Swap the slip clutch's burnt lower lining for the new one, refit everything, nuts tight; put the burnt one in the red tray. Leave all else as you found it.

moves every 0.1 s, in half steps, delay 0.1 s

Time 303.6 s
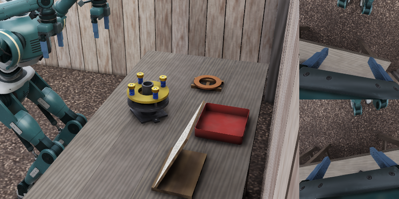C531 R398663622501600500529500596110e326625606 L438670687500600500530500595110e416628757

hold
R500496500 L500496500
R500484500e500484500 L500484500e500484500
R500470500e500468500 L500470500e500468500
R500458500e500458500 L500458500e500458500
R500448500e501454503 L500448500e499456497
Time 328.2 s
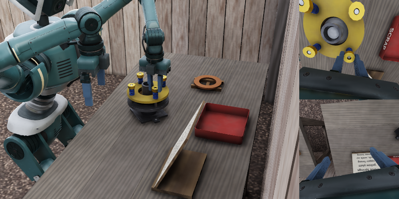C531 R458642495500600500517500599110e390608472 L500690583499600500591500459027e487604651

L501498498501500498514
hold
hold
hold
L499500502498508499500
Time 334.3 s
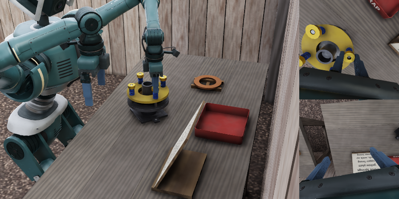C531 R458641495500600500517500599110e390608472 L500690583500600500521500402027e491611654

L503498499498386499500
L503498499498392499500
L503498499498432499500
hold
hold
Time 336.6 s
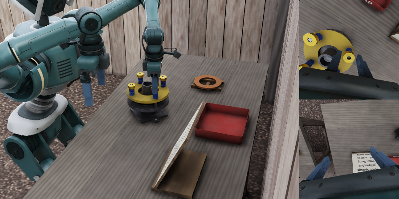C531 R458641495500600500517500599110e390608472 L500690583500600499480499402041e492614656

L500500500501612498500e508520506
L500500500500614500500
L500500500502616501500
L500502500500614500500e506518502
L500500500500612500500
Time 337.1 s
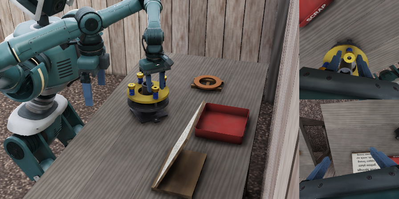C531 R458642495500600500517500599110e390608472 L500690583500600500405500470041e495620657

L500500500500614500500
L500500500501614498500
L500502500500614500500e505514503
L500500500500614500500
L500500500500614500500
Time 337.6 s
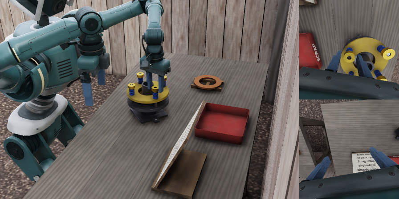C531 R458641495500600500517500599110e390608472 L500690583500600500426500568041e497625658

L500500500501614498500
L500500500501614498500e503512502
L498500499500614500500
L499500502502614501500
L500500500502614501500e503510499
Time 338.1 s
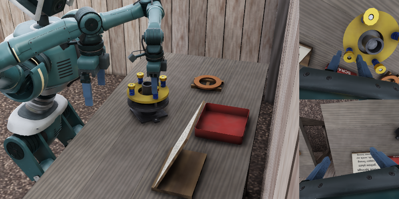C531 R458642495500600500517500599110e390608472 L500690583500600499523501597041e498629659

L500500500500614500500
L500500500500614500500
L500500500501596498481
L500502500500554500500
L500500500500518500500
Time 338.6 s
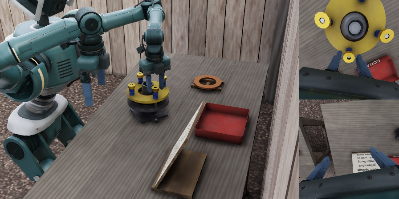C531 R458642495500600500517500599110e390608472 L500690583500600500592500538036e499633659

hold
hold
hold
L500500500500482500493
L500498500500438500504e497486501
L500498500500402500500
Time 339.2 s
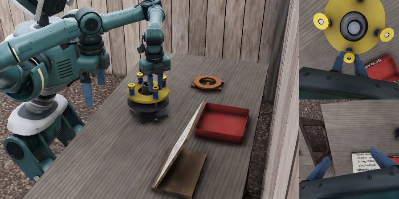C531 R458641495500600500517500599110e390608472 L500690583500600500589501545027e499633659

L500498500500388500500
L500498500500386500500e496484499
L500498500500386500500
L500498500500386500500
L500498500500386500500e496482499
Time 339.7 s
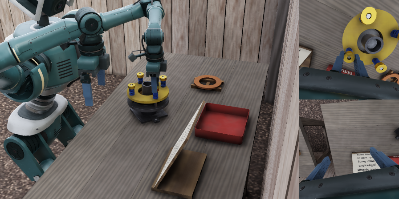C531 R458642495500600500517500599110e390609472 L500690583500600500507500600027e498629659

L500498500500386500500
L500498500500386500500
L500498500498386499500
L500498500498386499500e494480498
L500498500500386500500
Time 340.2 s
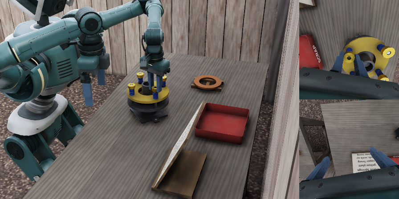C531 R458642495500600500517500599110e390608472 L500690583500600500417500555027e497626658

L500498500498386499500
L500498500498386499500e491478499
L500498500500386500500
L500498500500386500500
L500498500498386499500e491476496
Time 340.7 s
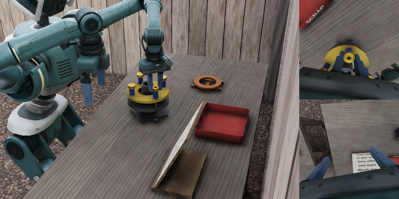C531 R458642495500600500517500599110e390609472 L500690583500600500411500454027e495620657

L500498500498386499500
L500498500498384499500
L500498500498386499500e487474494
L500498500497386501500
L500498500497386501500
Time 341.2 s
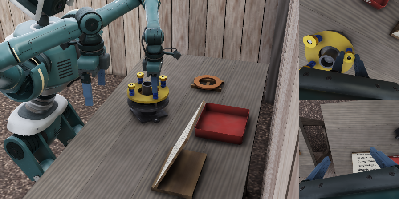C531 R458642495500600500517500599110e390608472 L500690583500600500496500400027e493614656

L500498500500386500500
L500498500500386500500e483468489
L500498500497386501500
L500498500498404499500
L500498500500448500500
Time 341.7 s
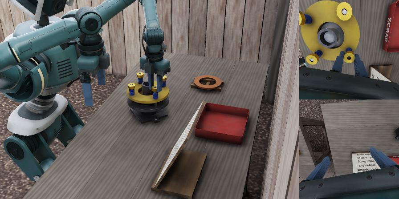C531 R458642495500600500517500599110e390608472 L500690583500600500584500446027e489607653

L500498500500484500500
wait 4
L500496500
hold
hold
L500496500498500499514
hold
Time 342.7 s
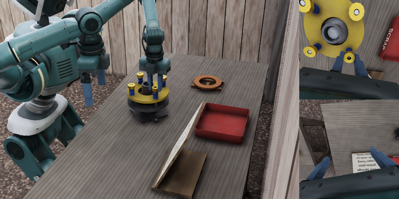C531 R458642495500600500517500599110e390608472 L500690583500600500591500459029e488605652

hold
hold
L500502500502518501500
L500502500502562501500
L500500500500598500500
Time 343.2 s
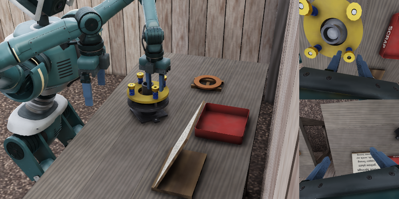C531 R458642495500600500517500599110e390608472 L500689583500600500581500442041e489607653

L500500500501612498500
L500500500501616498500e512522510
L500500500500618500500
L500500500500616500500
L502500501500614500500
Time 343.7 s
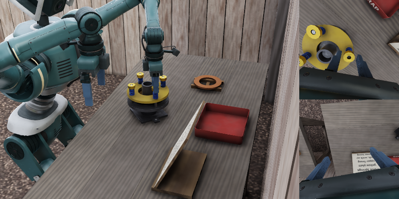C531 R458642495500600500517500599110e390608472 L500689583500600500499500400041e492612656

L500500500501616498500e508520506
L500500500501616498500
L500500500500616500500
L500502500500616500500e508520506
L500502500500616500500
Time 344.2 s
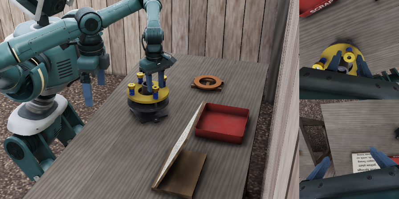C531 R458642495500600500517500599110e390608472 L500689583500600499412500452041e495619658

L500500500501614498500
L500500500501614498500
L500500500502616501500e504514501
L500500500502616501500
L500500500500616500500
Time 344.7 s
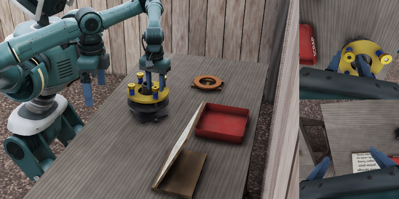C531 R458642495500600500517500599110e390608472 L500689583500600500416500554041e497624658

L500500500500616500500
L500500500500616500500e504514501
L500500500501614498500
L500500500501616498500
L500502500500598500460
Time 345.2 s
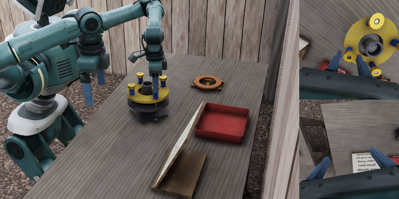C531 R458641495500600500517500599110e390608472 L500689583500600500507500600041e498628659

L500500500500554500500
hold
L498500499500502500500
L500500500
hold
L500500500500482500500e498490496
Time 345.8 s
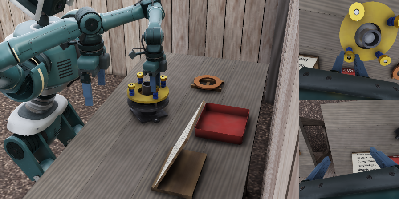C531 R458642495500600500517500599110e390608472 L500689583500600499541501591027e498631659

L500500500500438500500
L500500500500402500500
L500500500499386502500e496484499
L500500500499384502500
L500500500499384502500
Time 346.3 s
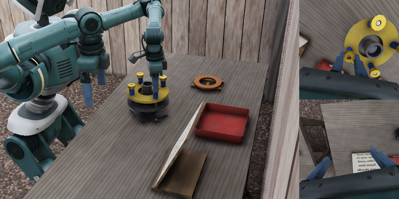C531 R458642495500600500517500599110e390608472 L500689583500600500481500598027e498628659

L500500500499384502500
L500500500497384501500e494480498
L500500500497384501500
L500498500497386501500
L500498500498384499500e492480497
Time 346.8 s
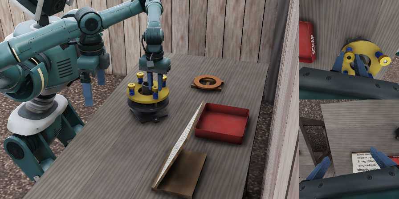C531 R458641495500600500517500599110e390608472 L500689583500600500405500530027e496623658

L500498500498384499500
L501498498498384499500
L501498498498384499500e491476496
L501498498498384499500
L501498498498384499500
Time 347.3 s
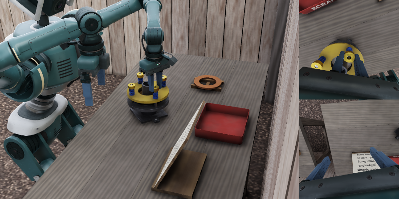C531 R458641495500600500517500599110e390608472 L500689583500600500428500431027e494618657

L501498498498384499500e488474497
L501498498498384499500
L502498501498384499500
L502498501498384499500e484470492
L500498500500384500500
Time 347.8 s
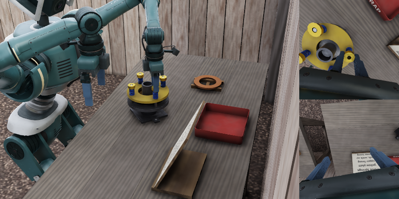C531 R458642495500600500517500599110e390608472 L500689583500600500526500403027e492612655

L500496500500384500500
L500496500500402500500
L500496500500446500500
hold
hold
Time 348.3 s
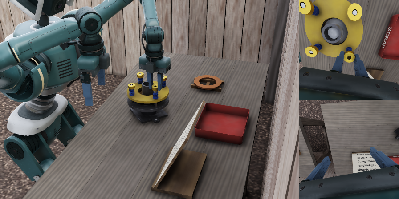C531 R458642495500600500517500599110e390608472 L500688583500600500591500458027e488605653

hold
hold
hold
L500502500
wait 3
L500478500500504500500
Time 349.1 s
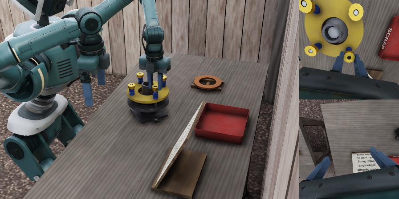C531 R458642495500600500517500599110e390608472 L500688583500600500591500459027e488605653

L503458507500512500500
L517456535500526500500
L535468566500538500500
L547482589500546500500
L550494595500548500500
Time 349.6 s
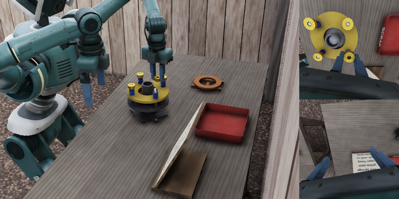C531 R458642495500600500517500599110e390608472 L504680590500600499582499443027e486605662

L548500594502546501500e488530576
L548502594503546499500
L549500592501548498500e489548572
L551504593501548498500
L549514592500548500500
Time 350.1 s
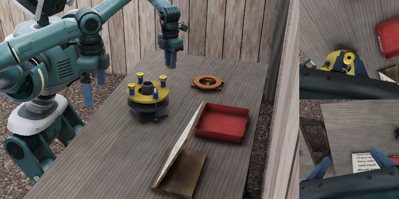C531 R458641495500600500517500599110e390608472 L519680618500600499546499411027e483618686

L545526585501548498500
L535554566501548498500
L524582544501548498500
L513600520500548500500e509552511
L504604505500546500500
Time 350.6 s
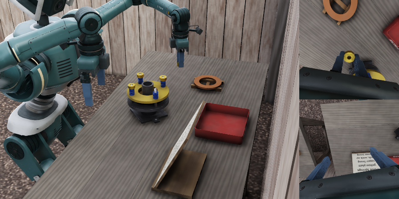C531 R458642495500600500517500599110e390608472 L528691635500600499508499400027e481627694

L500606500501546498500
L500600500501544498500
L500582500500532500500
L501558498500516500500
L500532500
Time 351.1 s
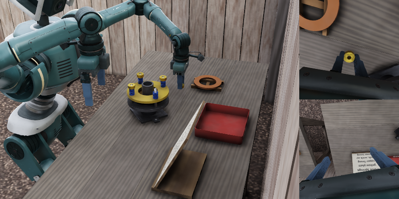C531 R458642495500600500517500599110e390608472 L529718636500600500470500405027e485638693

L500510500498502499500
hold
hold
hold
hold
L498508499
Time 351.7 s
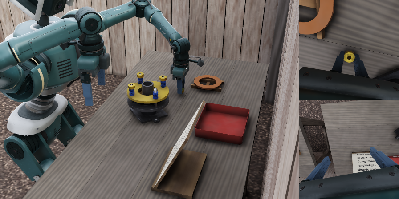C531 R458642495500600500517500599110e390608472 L529722636500600499467499406027e486640692

L498518499
L500520500
L502516501
hold
hold
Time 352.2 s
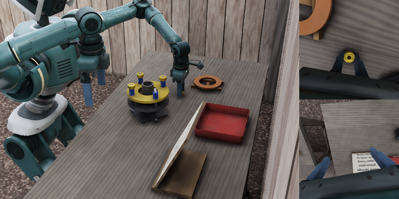C531 R458641495500600500517500599110e390608472 L529725636500600499467499406027e486641692

hold
L500504500502500501519
hold
L500502500
hold
hold
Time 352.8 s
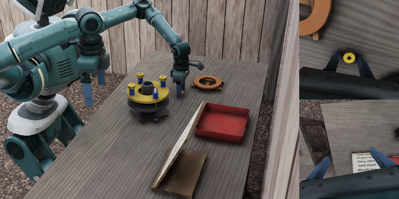C531 R458642495500600500517500599110e390608472 L528726636500600500467500406046e487641691

hold
L500484500500504500500
L500458500500510500500
L500432500498536499500
L500414500500576500500
L498406499500604500500
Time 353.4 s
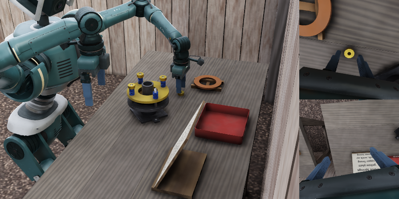C531 R458642495500600500517500599110e390608472 L529718636500600500456500410046e485639693

L500404500500614500500
L496404499500614500500e491474503
L489404495500614500500e490466501
L471416483502614501500
L448432473503616499500
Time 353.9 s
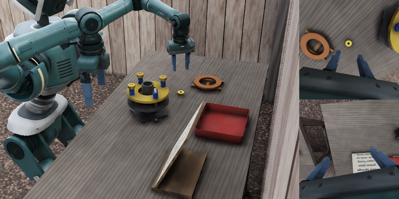C531 R458642495500600500517500599110e390608472 L528692636500600499401500490046e481632696

L429456465500616500500
L418480460500614500500
L413496457500614500500e498494499
L413500457502612501500e504488491
L413502457502612501500e509492487
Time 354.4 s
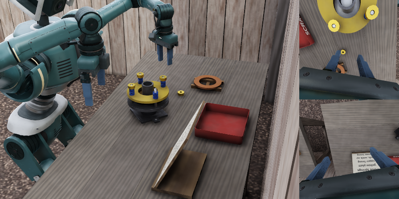C531 R458642495500600500517500599110e390608472 L509681627501600500443501582046e480630696

L412504456499614502500e513496484
L421516460499610502500e516496479
L435532467500602500500
L457540479500584500500
L482538491501560503500
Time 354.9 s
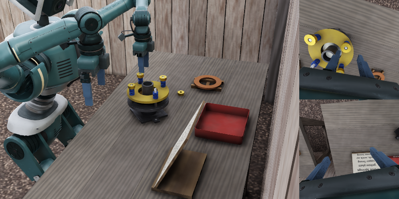C531 R458641495500600500517500599110e390608472 L487685616501600500541500591046e483628692

L497528498499536502500
L500514500500516500500
hold
hold
L502500501500498500460
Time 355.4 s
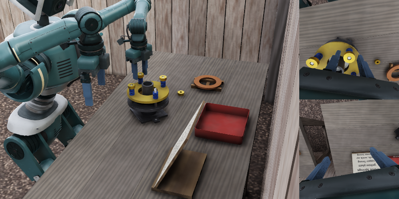C531 R458642495500600500517500599110e390608472 L485691615500600500567500574046e485631690

L502500501500498500460
L500500500500500500460
L500500500500500500467
L500500500
hold
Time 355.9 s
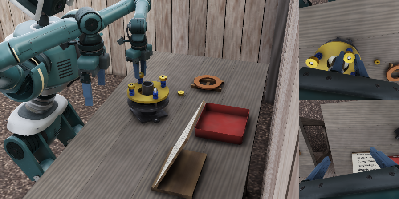C531 R458642495500600500517500599110e390608472 L485691615500600500566500575027e485631690

L500500500500488500500
L500498500500464500500
L500498500500432500500e497488501
L500498500500402500500
L500498500499386502500
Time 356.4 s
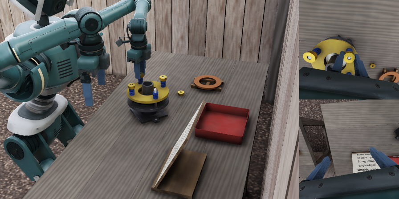C531 R458641495500600500517500599110e390608472 L485691615500600500546500589027e485630690

L500498500499382502500e496488499
L500498500500382500500
L498498499500382500500
L498498499499382502500e496488499
L498498499499382502500
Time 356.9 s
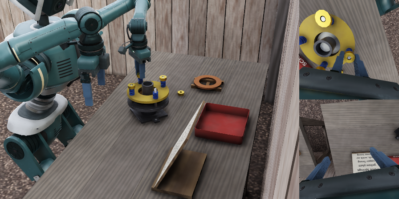C531 R458642495500600500517500599110e390608472 L485691615500600500444500583027e485628690

L500498500500382500500
L501498498500384500500e496488499
L501498498500384500500
L501498498500382500500
L501498498500384500500e496484499
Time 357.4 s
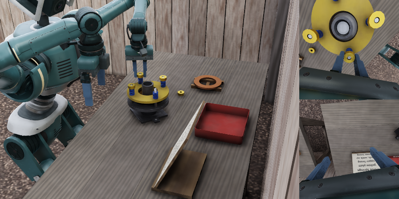C531 R458642495500600500517500599110e390609472 L485691615500600500402500479027e483625690

L501498498500382500500
L501498498500382500500
L501498498500382500500e495482497
L501498498500384500500
L501498498500382500500
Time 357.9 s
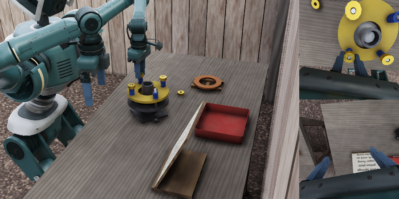C531 R458641495500600500517500599110e390608472 L485691615500600500463500407027e482621689

L501498498500382500500e494484498
L501498498500382500500
L501498498500382500500
L501498498500382500500e494482498
L500498500500408500500
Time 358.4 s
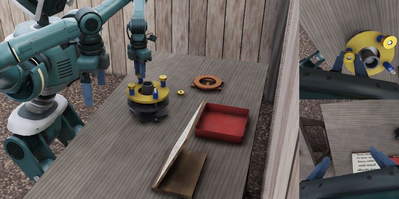C531 R458642495500600500517500599110e390608472 L485691615500600500565500424027e481617688

L500498500500456500500
hold
hold
L500498500500500500514
hold
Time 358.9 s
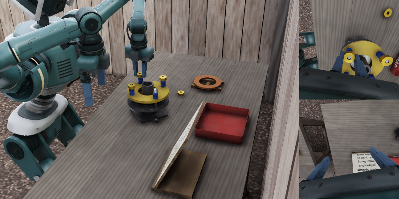C531 R458642495500600500517500599110e390608472 L485690615500600500590500456027e480615688

hold
L500500500
L500500500500508500500
L500500500500546500500
L500500500500588500500e503510502
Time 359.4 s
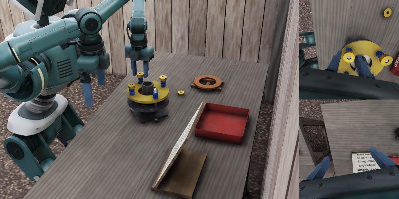C531 R458642495500600500517500599110e390608472 L485690615500600500589500455041e480615688

L500502500500610500500
L500500500500614500500
L500500500500614500500e505514503
L500500500498614499500
L500500500498614499500
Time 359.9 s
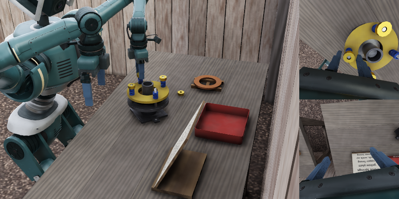C531 R458642495500600500517500599110e390608472 L485690615500600500505500400041e482620689

L500500500500614500500e505514503
L500500500500614500500
L500500500500614500500e503508502
L500500500500614500500
L500500500501614498500
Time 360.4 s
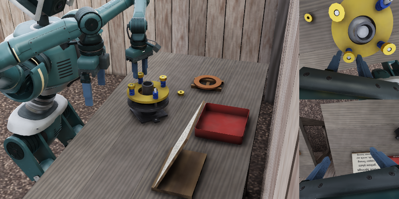C531 R458641495500600500517500599110e390608472 L485690615499600500422499438041e483623690

L500500500498614499500e501510503
L500500500500614500500
L500500500500614500500
L500500500500614500500e503512502
L500500500500614500500
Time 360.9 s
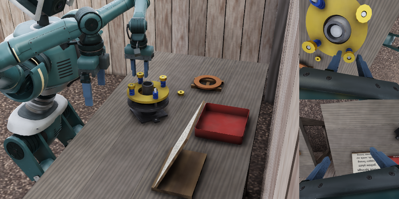C531 R458642495500600500517500599110e390608472 L485690615500600500407500538041e484626690

L500500500500614500500
L500500500500614500500e503508499
L500500500500614500500
L500500500500614500500
L500502500500614500500e502508501
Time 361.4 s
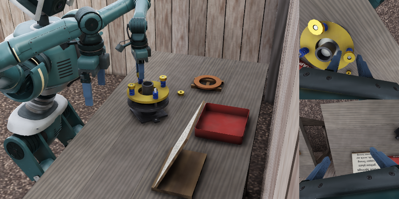C531 R458641495500600500517500599110e390608472 L485690615500600500487500599041e485629690

L500500500500614500500
L500500500500614500500
L500500500500614500500e502504501
L500500500500606500482
L500500500500568500500
